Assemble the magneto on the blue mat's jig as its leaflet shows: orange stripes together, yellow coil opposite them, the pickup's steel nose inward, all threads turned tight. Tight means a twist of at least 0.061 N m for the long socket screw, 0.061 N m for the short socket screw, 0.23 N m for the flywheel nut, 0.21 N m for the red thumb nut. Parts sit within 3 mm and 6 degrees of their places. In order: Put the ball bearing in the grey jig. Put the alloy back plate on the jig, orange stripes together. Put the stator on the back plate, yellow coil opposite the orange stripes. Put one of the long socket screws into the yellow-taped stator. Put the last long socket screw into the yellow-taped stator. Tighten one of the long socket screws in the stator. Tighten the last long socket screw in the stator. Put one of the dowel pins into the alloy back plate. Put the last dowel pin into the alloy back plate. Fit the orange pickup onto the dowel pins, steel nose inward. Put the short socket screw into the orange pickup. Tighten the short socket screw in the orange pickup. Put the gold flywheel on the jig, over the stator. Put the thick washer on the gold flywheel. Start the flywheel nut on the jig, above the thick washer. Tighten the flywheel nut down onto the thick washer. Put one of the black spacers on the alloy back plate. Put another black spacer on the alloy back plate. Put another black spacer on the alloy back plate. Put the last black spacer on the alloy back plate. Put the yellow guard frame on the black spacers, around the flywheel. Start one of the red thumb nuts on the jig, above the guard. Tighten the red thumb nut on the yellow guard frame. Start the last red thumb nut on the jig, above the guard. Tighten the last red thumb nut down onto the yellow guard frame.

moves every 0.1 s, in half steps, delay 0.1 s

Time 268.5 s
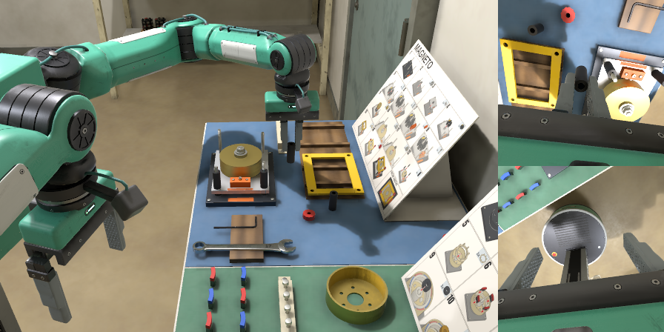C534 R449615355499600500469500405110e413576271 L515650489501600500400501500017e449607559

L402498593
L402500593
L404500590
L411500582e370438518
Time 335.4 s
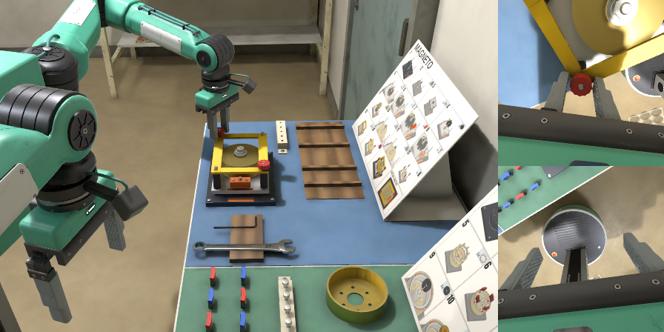C534 R449615355499600500469500405110e414575271 L477664524500600500459500409033e400594571

L498498499500386500500
L497496501500386500500e503504499
L498498499500386500500
L498498499500386500500
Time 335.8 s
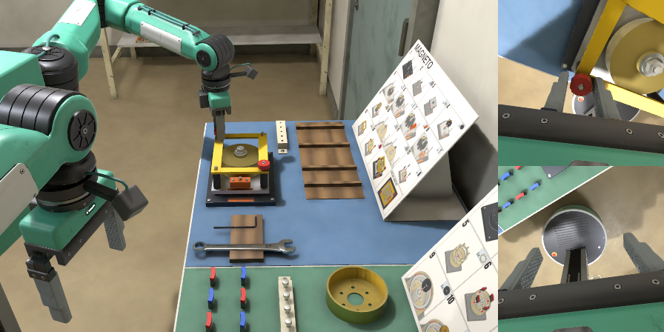C534 R449615355499600500469500405110e414575271 L478664524500600500543500410033e399594571

L498498499500386500500e502502501
L497498498501386498500
L497498498501386498500e499504502
L498496499498386499500
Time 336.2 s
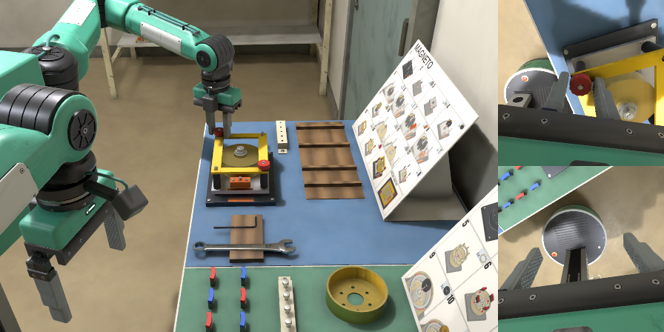C534 R449615355499600500469500405110e414575271 L477664524500600500594500465033e399594571

L498496499498386499500
L497498501500402500467e503504499
L498498499500484500500
L498498499500570500500
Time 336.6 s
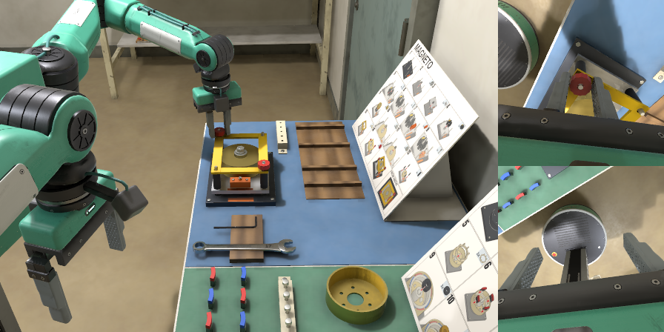C534 R449615355499600500469500405110e413575271 L477664524500600500593500536027e399594571

L498498499501608498500e503500499
L498498499501614498500
L498498499500614500500
L498498499500614500500e502502501
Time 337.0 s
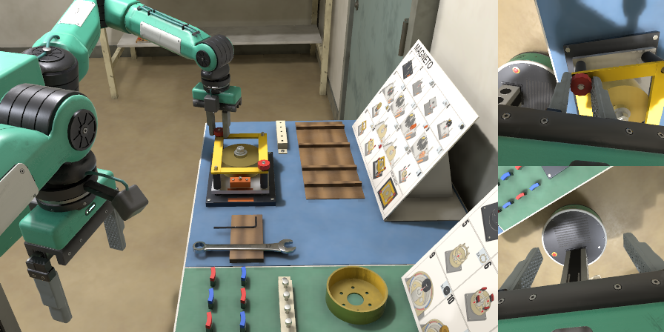C534 R449615355499600500469500405110e414575271 L477664524500600500586500449027e399594571

L498498499500614500500
L498496499500614500500
L498496499500614500500e506502499
L498496499500614500500
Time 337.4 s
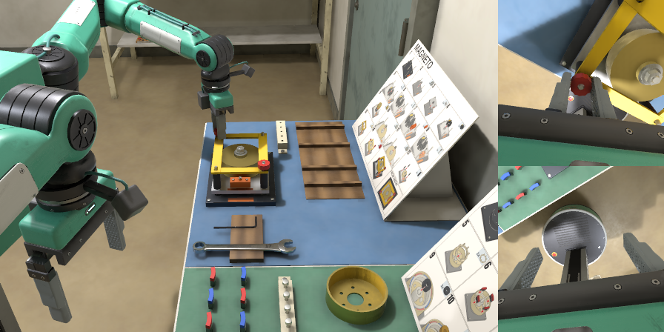C534 R449615355499600500469500405110e414575271 L477664524500600500527500404027e399593571

L498496499500614500500
L498496499500614500500e502502501
L498496499500614500500
L498496499500614500500
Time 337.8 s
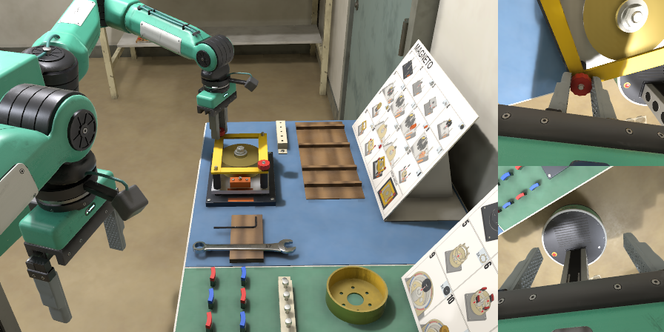C534 R449615355499600500469500405110e413575271 L477664524500600500444500417027e399594571

L498496499500614500500e502502501
L498496499500614500500
L498496499500614500500
L498496499500614500500e502502501
